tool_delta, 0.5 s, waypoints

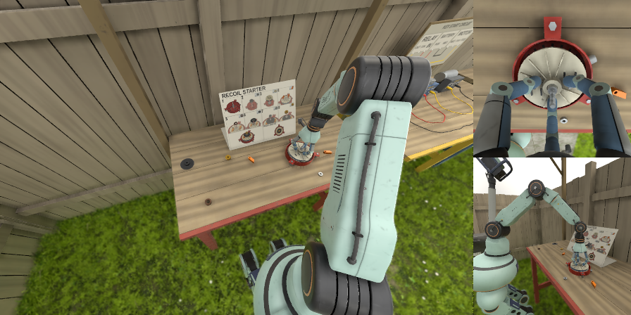R 342 639 527, -1 100 1, 98 1 -20, 41, tips 0 -29 146, 25 15 147, -23 14 146. Base. Camera 1492, 0 81 59, 100 0 0

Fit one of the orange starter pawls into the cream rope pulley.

R499490440500500501502t500500500i501500500m498501501 B500500500
